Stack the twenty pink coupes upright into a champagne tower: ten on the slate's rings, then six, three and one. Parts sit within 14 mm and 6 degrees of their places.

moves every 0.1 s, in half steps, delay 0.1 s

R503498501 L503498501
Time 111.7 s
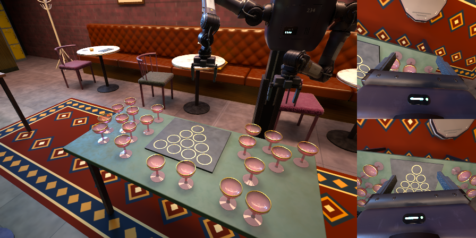C532 R536593500500600500596500472110e544485564 L633611468500600500596500472110e706589512

B501498499
R503498503 B504493498
L501500502 B508486496
B512479494
B515472492
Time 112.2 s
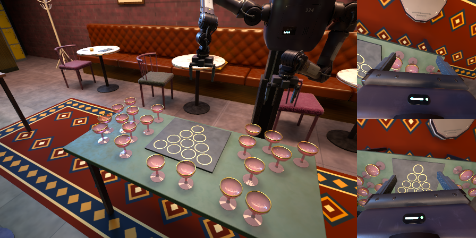C532 R531592501500600500596500471110e540485564 L629611467500600500596500471110e702589511

B518466490
B521461488
B524457487
B526452486
B528449485
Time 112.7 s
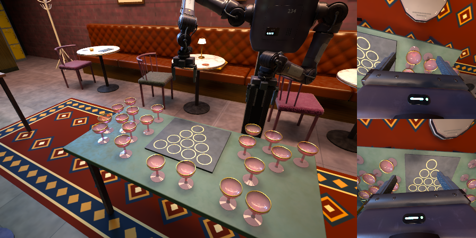C532 R505593502500600500594500467110e519485565 L601611464500600500594500467110e679589505

B529446484
B529445483
B530444483
B530444483
B530445483
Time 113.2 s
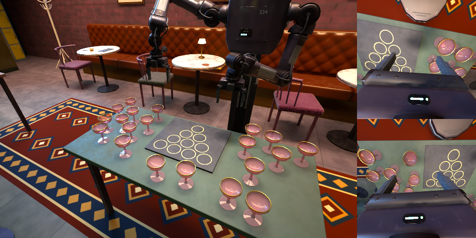C532 R468593506500600500592500461110e487485568 L561611462500600500592500461110e642589498

B528448484
B527450485
B525454486
B523458487
B521463489
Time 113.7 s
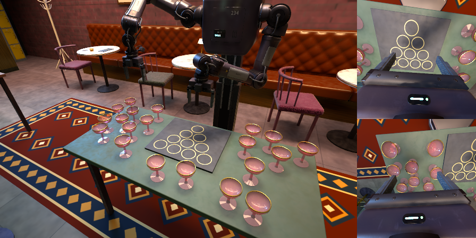C532 R435593512500600500590500456110e456485573 L525611463500600500590500456110e607589494

B518468491
B514474492
B510481494
B507488496
B503495499
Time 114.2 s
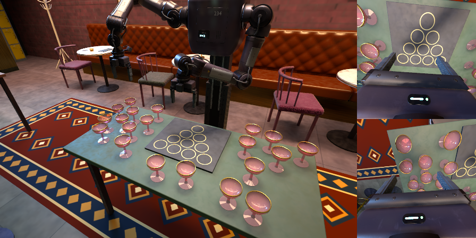C532 R417593515501600500588500453110e439485576 L506611464500600500588500453110e587589492

hold
hold
hold
hold
hold
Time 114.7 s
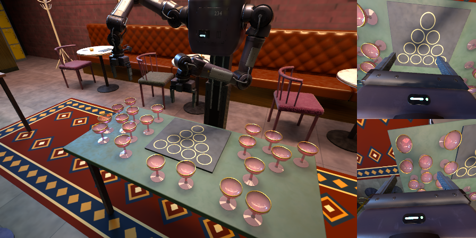C532 R417593515500600500588500453110e437485576 L506611463500600500588500453110e585589492

hold
hold
hold
hold
hold
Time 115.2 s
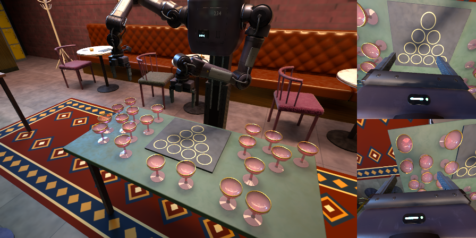C532 R417593515500600500588500453110e437485576 L505611464500600500588500453110e585589492

L500502496498500501500
L496508480489498500500
L491518456479498502500
L487530430471498503500e510494449
L486538405463496504500e515488434
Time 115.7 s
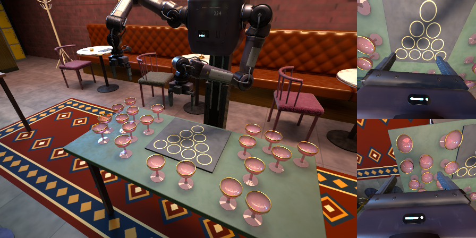C532 R416593516500600500588500453110e437485576 L503614457500599489589495454110e586589487

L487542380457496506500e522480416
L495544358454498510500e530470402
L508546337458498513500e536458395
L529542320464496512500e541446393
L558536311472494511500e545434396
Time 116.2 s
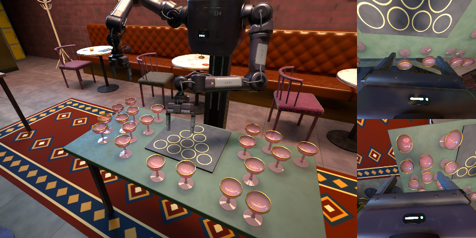C532 R416593515500600500588500453110e437485576 L502627418494587452591485461110e593582464

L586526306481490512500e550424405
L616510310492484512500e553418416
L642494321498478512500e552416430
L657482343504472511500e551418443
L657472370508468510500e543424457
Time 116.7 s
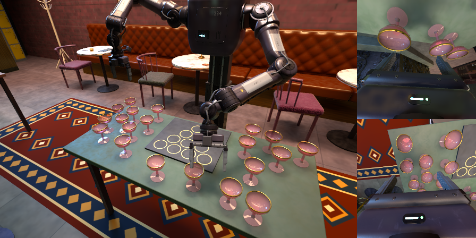C532 R416593515500600500588500453110e437485577 L531631367495580441597490477110e608561439

L648464400509468512500e538436470
L624464429509472512500e531448481
L595472453507478508500e519464488
L559480474504484505500e508478493
L526490490
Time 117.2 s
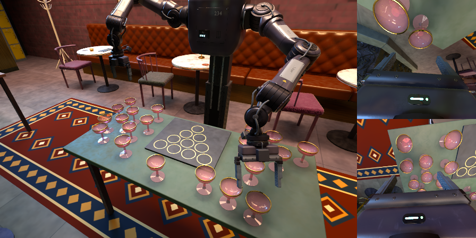C532 R417593515500600500588500453110e437485577 L565623345502585447600500502110e619545432

hold
hold
L501498502
hold
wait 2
L503498503
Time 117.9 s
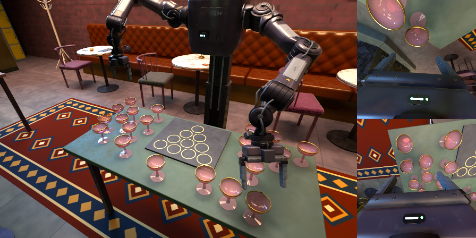C532 R417593515500600500588500453110e437485577 L567622344502585447600500504110e620543432

hold
L503498503
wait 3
R499500503498502501500
R493500503498504501500
R484502504496508501500e495518509
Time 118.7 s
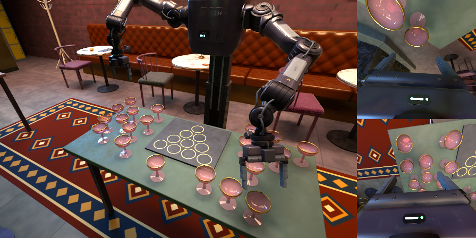C532 R416593515500600500588500452110e437485577 L567622344502585447600500504110e620543432

R477506507493510503500e497526519
R471510507490512502500e497528519
R466514507490516502500e495534519
R464520508490518502500e494544522
R465526503488518503500e493558526
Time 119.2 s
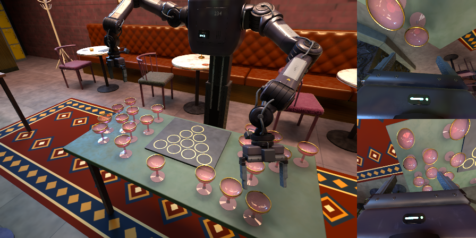C532 R409596516498600493582497443110e437491582 L567622344502585447600500504110e620543432

R467532498488518503500e492564523
R470540495489516500500e490566513
R474546489491514499500e489568504
R480548478492512501500e487570494
R486548469494510502500e487566484
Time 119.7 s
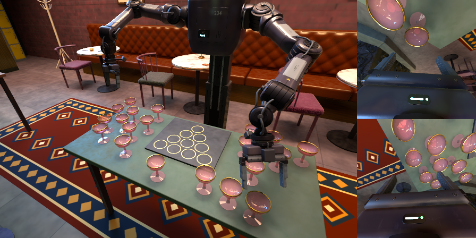C532 R399606515496599483572491431110e435506586 L567622344502585447600500504110e620543432

R489546461494508502500 L503498501
R491544456e485562467
R491538450497500503500e482552455
R490528444499498507500e484540450
R490520444501498508500e486532448
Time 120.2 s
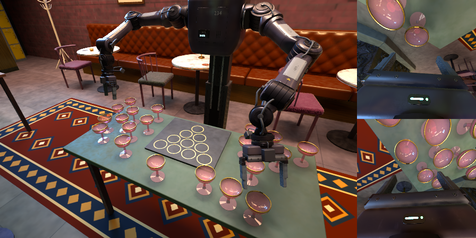C532 R396619504494598479568489428110e432522579 L567622344502585447600500504110e620543432

R492516447501496508500e487528447
R490508448502494510500e491522450
R491502456502494510500e491514450
R489498461501496508500e493504460
R489494468501498508500e494504464
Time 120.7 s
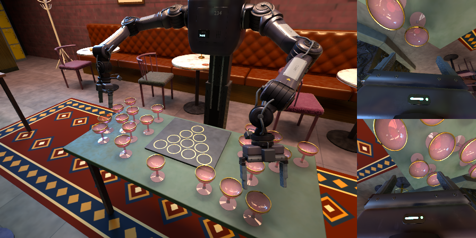C532 R392623489487597481572496431110e429528567 L567622344502585447600500504110e620543432

R493494477501498508500e496506467
R497496486e497502477
R500496494501498502500
hold
hold
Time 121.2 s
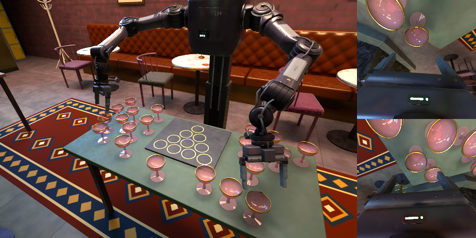C532 R390623483483597481574500432110e428528561 L567622344502585447600500504110e621543432

hold
hold
hold
R503496503
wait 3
R503506503498500501487 L501506502500500500487
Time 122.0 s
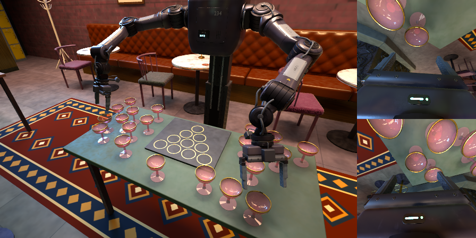C532 R390622483483597481574500432110e428528561 L567622344502585447600500504110e621543432

R503516503 L498516501
R501532504 L498530501
R503542501 L501542502
R503536501 L501538502
R503522501 L503524501
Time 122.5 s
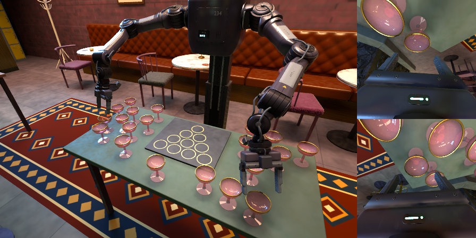C532 R390630483483597481574500432097e428530560 L566630344503585447600500504097e618546432

R501508502 L503510503
hold
hold
hold
R499518498
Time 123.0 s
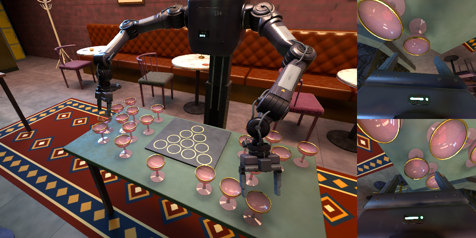C532 R390632483482597481574500432097e428531559 L566632344502585447600500504097e617547432

R498536494
R498544494
R499540496500500500475
R500528500
R503512501
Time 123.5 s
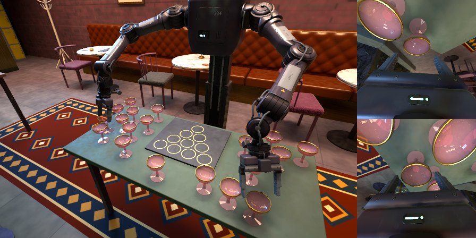C532 R389642482483597481574500432097e429536554 L566632344502585447600500504097e617547432

hold
hold
R501498502
hold
hold
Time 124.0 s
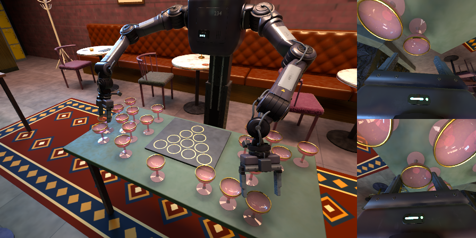C532 R389643482483597481574500432079e429537554 L566632344502585447600500504097e617547432

hold
R503490501500500500490
R503478501
R501460502
R503448503
R503454501
R503468501
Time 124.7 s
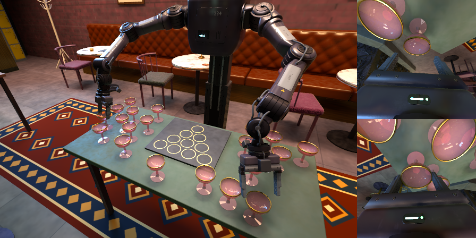C532 R389636482483597481574500432079e428534557 L566632344502585447600500504097e617547432

R503484501
hold
hold
hold
R503484501
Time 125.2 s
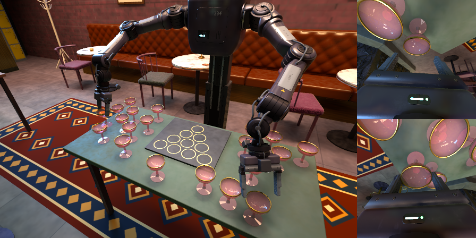C532 R389633482483597481574500432079e428532558 L566632344502585447600500504097e617547432

R503468501
R506444500499498503500
R514428497501496502500e496470512
R532420487500494500500
R552426479499494498500
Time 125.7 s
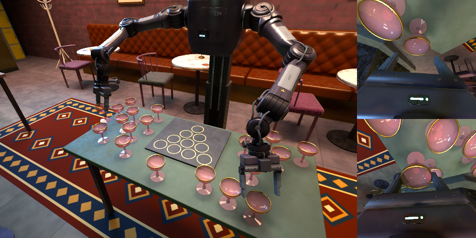C532 R390622482482596480575500433079e428528561 L566632344502585447600500504097e617547432

R572444471500492500500
R587464463500492500500
R595482458500494500500
R599494456500494500500
R601500456500492500500
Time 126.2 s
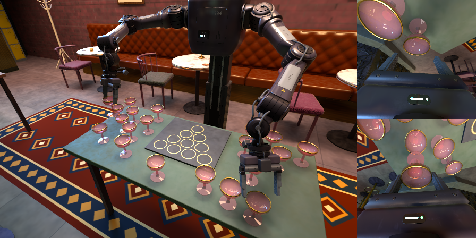C532 R410609473484596479579500438079e427526560 L566632344502585447600500504097e617547432

R601502456500492500500
R600504458500494500500e503512436
R598508459499494498500
R598512459499492498500
R598518459500492500500
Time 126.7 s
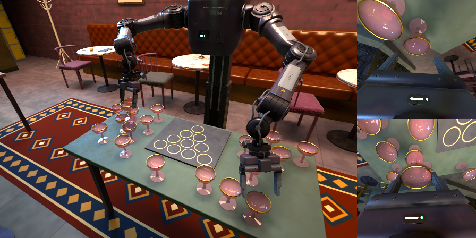C532 R437611460485596478583500444079e428530546 L566632344502585447600500504097e617547432

R596522460500492500500
R594530460500492500500
R588540463500494500500
R581552466500494500500e536532434
R563562475500494500500e534532450
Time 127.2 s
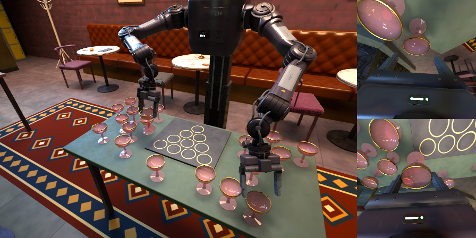C532 R463619449487597478586500450079e434538526 L566632344502585447600500504097e617547432

R543564483498494501500e528530467
R521552494
R506534500499498498500
R501516502499498498500
hold
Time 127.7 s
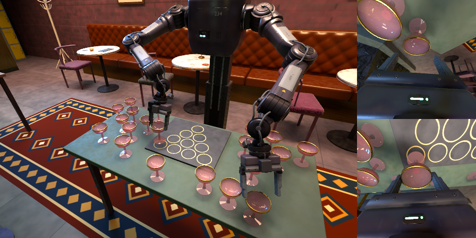C532 R474634444488597477588500453079e440545519 L567632344502585447600500504097e617547432

hold
hold
R499496503
R497496503
R497496503
hold
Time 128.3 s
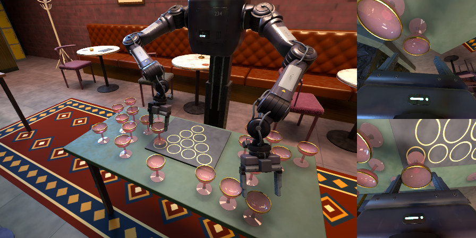C532 R473635444488596477589500454079e440545519 L567632344502585447600500504097e617547432

hold
R500508504 L499516498
R498520505 L498536494
R499524503 L499544496
R499520503 L499538498498500501474
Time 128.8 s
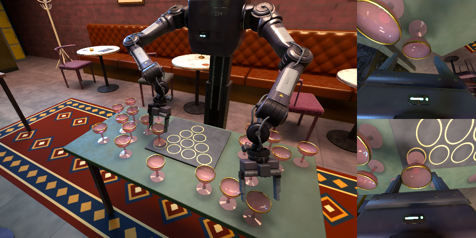C532 R473638444488596477589500454079e440546520 L566638343502585447600500504097e614549433

R501512504 L501524502
R501504504500500500510 L501510504
R501498502500500500509 L500502504
hold
hold
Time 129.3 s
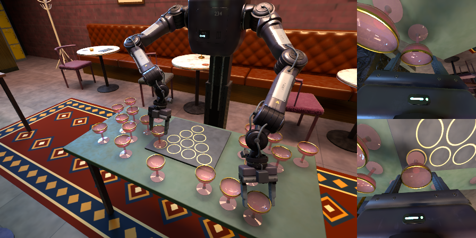C532 R473640444488597477589500454079e441548519 L566643342502585447600500504079e611552433

hold
hold
L501496504500500500490
R499494503 L501486504
R500486504 L501468504e503484492
R500472504 L497440503500506500500
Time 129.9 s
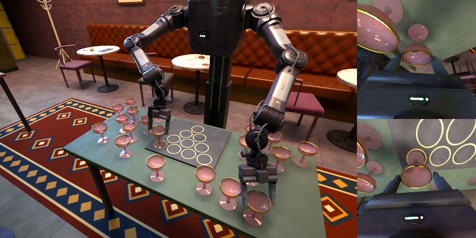C532 R473640444488597477589500454088e441548519 L566642343502585447600500504079e611551433

R495460504498498501509 L498416505500514500500
R483456507496496501500 L493400509500520500500
R467458509497494503500 L489392515500526500500
R451462511496494501500 L478392526500530500500e540458497
R438468512496494501500 L469402536500530500500e532462498
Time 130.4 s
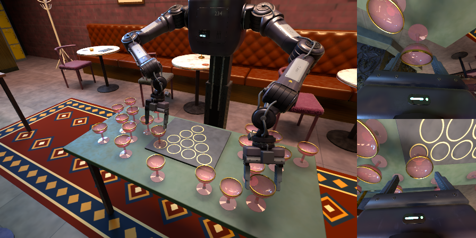C532 R469630445487596475590500456097e437543523 L565620344494585447599500489079e623542432

R429476516496494501500 L457428549500530500500e522474500
R424482515498494501500 L447456562500532500500
R424486515498494501500 L440478576500532500500
R424488515496494501500e484478536 L433492585501530502500
R424492515494494502500e486478536 L430500588501530502500
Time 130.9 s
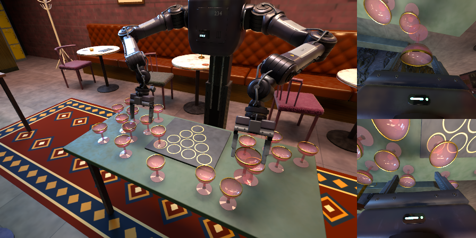C532 R450624448488595472592500462097e431537535 L553604359480585451592500461079e631536433

R424494515496494501500 L430500588500530500500
R425496517496494501500 L428502589500530500500
R424496515496494501500 L428504589500532500500e483508494
R425500517496494501500 L430506588498532501500e475508493
R426500514496496501500 L432508588500530500500
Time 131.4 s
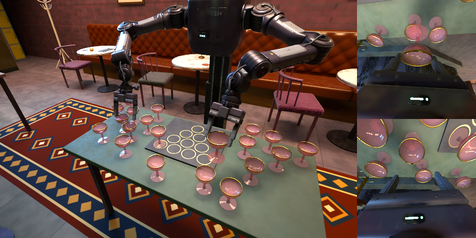C532 R429623452489594468595500467097e428532545 L533605383466585459577500436079e629538433

R426502514496496501500 L434512589500530500500
R426502514496494501500 L432512588501530502500
R427506516496494501500 L432516588501530502500
R427508516496494501500 L433522587500530500500e453520495
R431512515496494501500 L437528585500532500500e451518496
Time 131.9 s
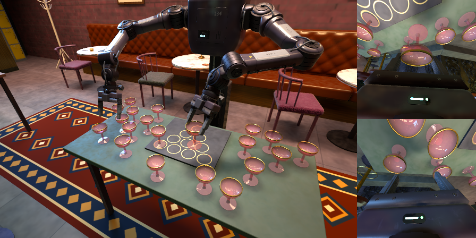C532 R408624456490593464596500473097e428531550 L513609406456585471555500417079e620544432

R436518513496494501500 L438532583500532500500e448522499
R452522509496496501500 L441544579500530500500e448528504
R468522506496496501500 L445554573501528502500e449528507
R484520504 L460566557501524502500
R495514504 L473568541500520500500
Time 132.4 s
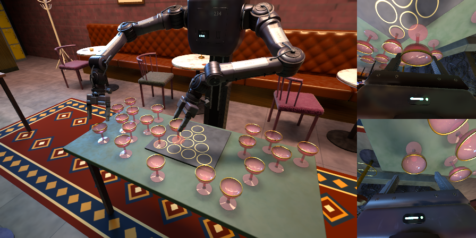C532 R392630458491591460597500478097e428533548 L496621429449585485529500404079e607550432

R503506503 L487554522500514500500
L497534510500508500500
L503514501
L505504502
hold
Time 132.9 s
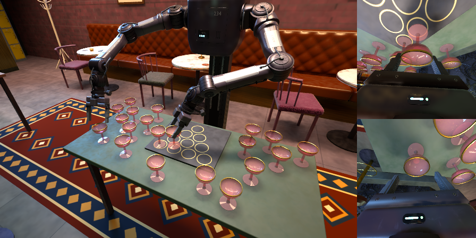C532 R391632459491591460598500478097e428534547 L491634434448585491517500402079e602555435

hold
hold
hold
R506498500
R508498499 L504496499
hold
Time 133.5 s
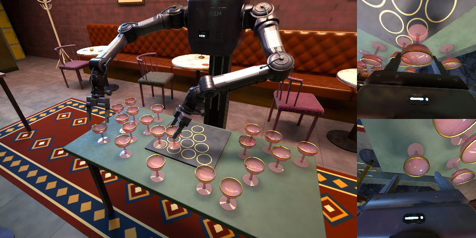C532 R391632459491591460598500478097e429534547 L492634434448585491518500402079e602555435

hold
R503496501
hold
R502506499 L501504502
R502524495 L497514503
R501538493 L494522502
R502544495 L496522500
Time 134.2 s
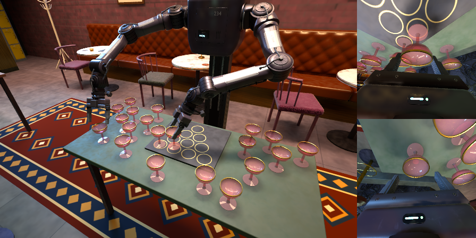C532 R391634458491591460598500478097e429536545 L491635435448585491517500402079e601556435

R503536497501500502475 L498516501
R504520500 L503508501
R503506501 L505502502501500502510
L505498502501500502509
L503498501
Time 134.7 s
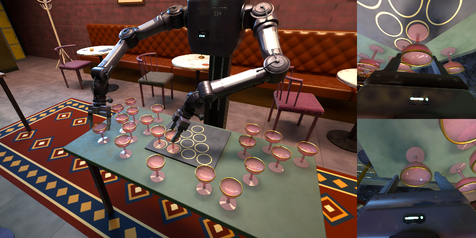C532 R391643457491591460598500478097e431540541 L490640434448585491518500402079e600558436

hold
hold
hold
R503492501500500500493 L503496501
R503480503 L503490501
R505458502e492478507 L503482501498498501500
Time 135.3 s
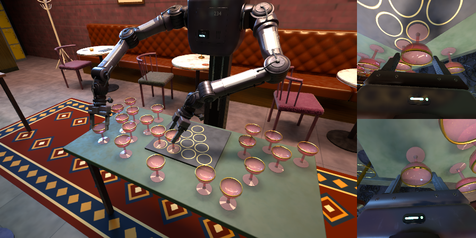C532 R391643457491591460598500478078e431540541 L490640434447585491517501402088e600558436

R512432502e488466518 L504472500498494501500
R524412501e486462529 L504462499500492500509
R543404500500502500500e487462538 L501458493500490500500e494486490
R561410502500504500500e491464538 L499460486500488500500
R578420501 L494468479500488500500
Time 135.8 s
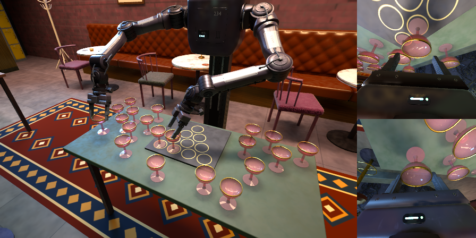C532 R396625457490591460597501477078e428531549 L490632434448585488523500403088e601555435

R591434500499502498500 L491480471500490500500
R599446499499504498500 L489492461500490500500
R606458501 L484496450500488500500
R610466499500502500500 L483500442500488500500
R610472499500502500500 L479500437500490500500
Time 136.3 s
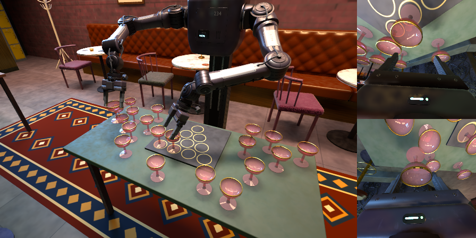C532 R420608457489591461597500474078e427526557 L486627424450585482534500406097e597554434

R610476501500502500500 L479500435500490500500
R612482500500502500500e499502464 L479500435500488500500
R612488500500504500500 L480504435498488501500
R612488500 L480506435498488501500e452488504
R613492502499502498500 L482508438500488500500e445486507
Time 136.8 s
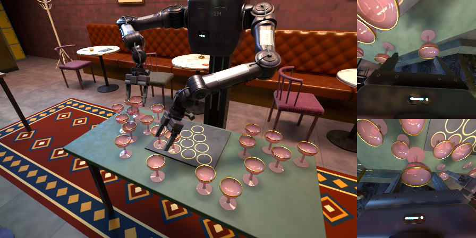C532 R450603457488591461596501471078e427526550 L480628406452585477544500410097e587552434

R611496503500502500500 L484510448500488500500
R610500501500504500500 L489514461498490501500
R604514502e527506405 L494514474498492501500
R591536500500502500500e529510417 L499512487500494500500
R572560502500504500500e531532438 L502508495
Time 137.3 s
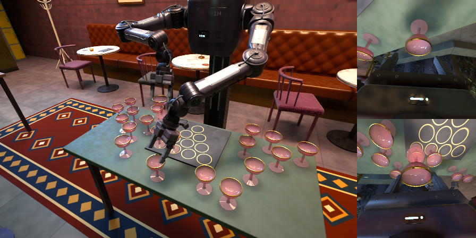C532 R480603457487591461595500469078e431530529 L475632393455585472552500415097e576551437

R553584503e530556468
R536596503
R519594503499502498500 L501498504
R508578503
R503552503500502500500
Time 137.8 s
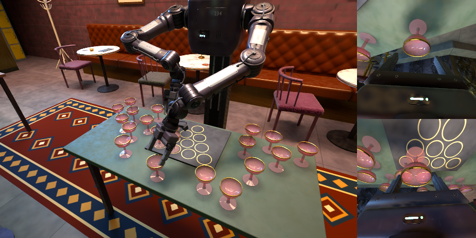C532 R493626457486591461594500466078e439543520 L475634392455585472553500415097e574551438

R501528502
R501510502
hold
hold
hold
hold
